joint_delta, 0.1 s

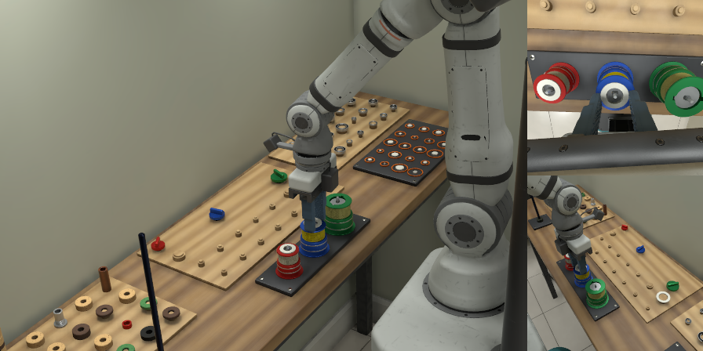R joints -6 -1 141 0 40 2, 359 30 80, 1 0 -100, 6 -100 0, 34. Torso joints 370. Camera -362 1234 994, 49 -71 -50, -84 -53 -7

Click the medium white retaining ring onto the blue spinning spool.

R501504503500492499496
